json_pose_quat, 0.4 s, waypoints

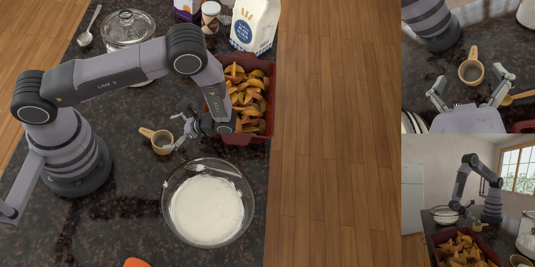R 263 113 88, -82 1 -57, 1 100 0, 92. Camera 425 -421 973, -6 53 -85, 99 16 3
{"arm": {"position": [0.263, 0.113, 0.088], "rotation": [0.463, -0.004, -0.887, -0.004], "gripper": 0.092}}

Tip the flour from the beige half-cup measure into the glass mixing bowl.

{"arm": {"position": [0.281, 0.113, 0.130], "rotation": [0.463, -0.003, -0.886, -0.004]}}
